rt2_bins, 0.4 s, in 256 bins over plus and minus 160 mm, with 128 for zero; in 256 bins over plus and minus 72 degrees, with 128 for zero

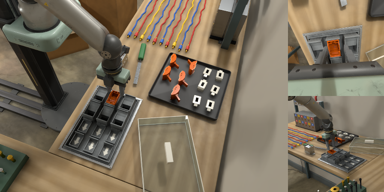R 497 -215 73, 2 -2 -100, 100 -5 2, 43. Base. Camera 774 -690 814, -19 54 -82, 94 35 2

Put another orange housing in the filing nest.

0 181 177 131 137 116 78 81 128 128 128
